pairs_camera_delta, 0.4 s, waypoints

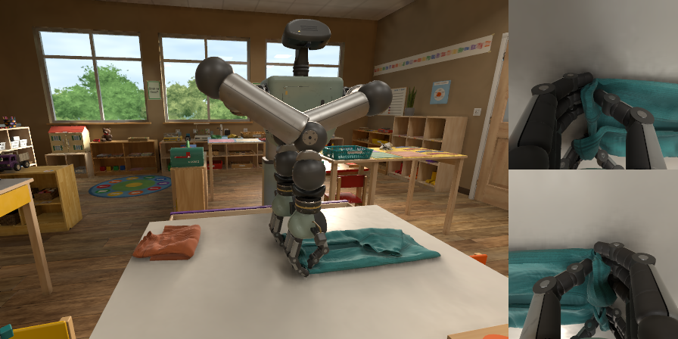R 129 235 613, 2 97 23, -98 6 -17, 5, tips 0 -8 140, 23 10 144, 0 15 145, -23 11 145. L 101 208 732, 4 97 23, 98 -8 17, 5, tips 0 8 140, 23 -9 144, 0 -15 145, -23 -10 145. Base. Camera 1167, 0 -97 -23

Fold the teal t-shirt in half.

R: position x=+3 y=+2 z=+1 rotation rx=+0.1 ry=+0.0 rz=-0.2 grip=-5 thumb thumb_x=+0 thumb_y=+6 thumb_z=-1 index index_x=+0 index_y=-4 index_z=-1 middle middle_x=+0 middle_y=-8 middle_z=-2 ring ring_x=+0 ring_y=-4 ring_z=-1 | L: position x=+4 y=+2 z=+1 rotation rx=+0.1 ry=+0.0 rz=-0.2 grip=-5 thumb thumb_x=+0 thumb_y=-5 thumb_z=-1 index index_x=+0 index_y=+3 index_z=-1 middle middle_x=+0 middle_y=+9 middle_z=-1 ring ring_x=+0 ring_y=+4 ring_z=-1 | base forward=+0 left=+0 turn_left=+0.0
